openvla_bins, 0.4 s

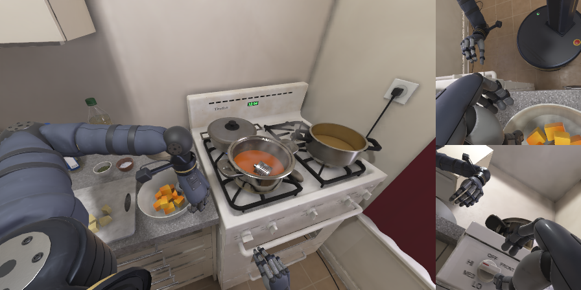R 136 379 575, -47 -55 69, 2 -79 -61, 35, tips 15 22 125, 23 72 125, 6 72 125, -10 40 66, -21 39 60. L -102 172 526, -34 51 79, -67 -72 17, 40, tips 15 -19 124, 21 -74 125, 4 -75 125, -13 -75 122, -28 -77 109. Base. Head 32 38. Camera 1474, 0 -79 -61

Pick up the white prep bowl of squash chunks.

128 128 128 128 128 128 92 128 128 128 128 128 128 128 128 128 128 128 128 128 128 128 128 133 132 128 130 134 106 128 128 128 128 128 128 128 128 128 128 128 128 128 128 128 128 128 128 128 128
